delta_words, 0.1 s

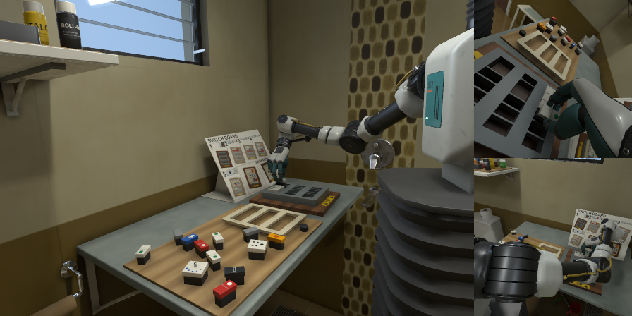R 173 311 1151, -3 100 -5, -54 -6 -84, 17, tips 15 30 124, 24 62 125, 6 62 125, -10 43 56, -22 42 51. Base. Camera 393, -1 18 98, 100 4 0

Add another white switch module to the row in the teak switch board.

R down 2 away 1 tipaway 0 close 15t503521493i498490497m499491496r500500501l501499501 B500500500
